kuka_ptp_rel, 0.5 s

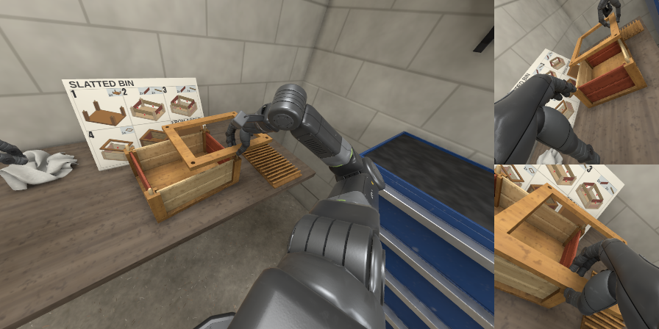R joints -21 74 63 136 70 -91 47, 369 -420 172, 13 1 -99, 94 -31 13, 24, tips 17 29 123, 24 68 125, 7 69 125, -10 43 56, -22 42 51. L joints 88 21 -45 69 105 -82 -44, 578 21 213, 1 -35 -94, -2 94 -35, 96, tips 15 12 123, 21 -106 124, 4 -106 125, -13 -107 122, -28 -104 102. Torso joints 185. Base. Head -54 36. Camera 125 -74 475, 37 -66 -65, -80 -58 13

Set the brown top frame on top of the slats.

R: PTP_REL {A1 -0.89, A2 11.86, A3 -5.21, A4 3.40, A5 -0.32, A6 3.59, A7 15.32}
R: GRIP(9.8)
L: PTP_REL {A1 0.18, A2 0.02, A3 0.04, A4 0.14, A5 0.01, A6 -0.04, A7 0.19}
SET_torso({t1 -1.0})
